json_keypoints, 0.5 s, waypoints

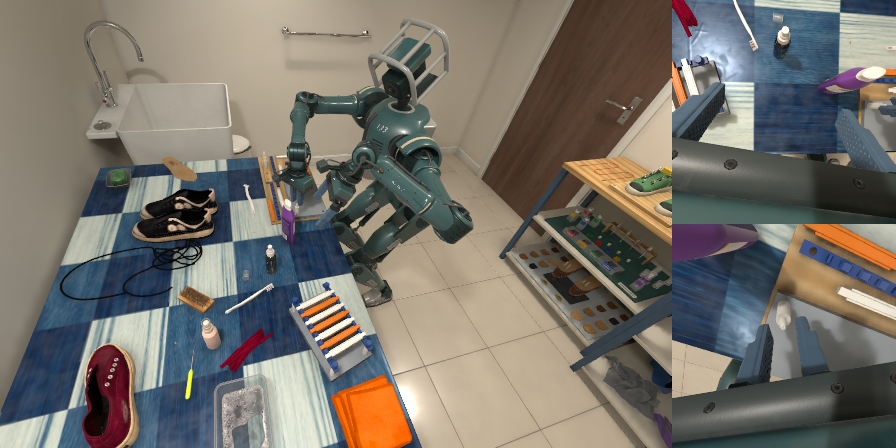R 440 112 835, 0 1 -100, 58 -81 -1, 24. L 428 369 1015, 50 -8 -86, -18 -98 -1, 110. Base. Camera 622 1001 1594, -27 -67 -69, -96 28 10
{"right": {"points": [440.3, 110.9, 955.3, 427.2, 129.8, 835.5, 452.7, 94.0, 835.1]}, "left": {"points": [368.2, 379.0, 1118.7, 416.4, 305.0, 1014.7, 439.5, 433.0, 1015.6]}, "base": [0.0, 0.0, 0.000]}

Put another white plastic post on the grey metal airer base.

{"right": {"points": [462.5, 16.1, 988.2, 449.9, 37.9, 868.5, 473.9, -3.7, 868.0]}, "left": {"points": [368.3, 379.5, 1118.3, 416.0, 305.1, 1014.3, 439.4, 433.0, 1014.9]}, "base": [0.4, -0.5, 0.000]}
